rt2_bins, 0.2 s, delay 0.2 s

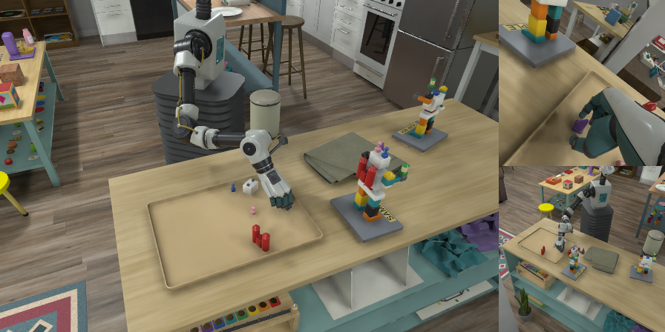R 529 -573 21, 10 12 -99, 78 -63 0, 20, tips 15 22 125, 15 71 125, 7 44 74, -9 40 66, -21 39 59. Base. Camera 686 -1400 833, -25 75 -62, 95 31 -1

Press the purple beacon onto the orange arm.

0 128 128 128 128 128 128 231 128 130 128 128 126 128 128 128 128 128 128 128 128 128 128 128 128 128
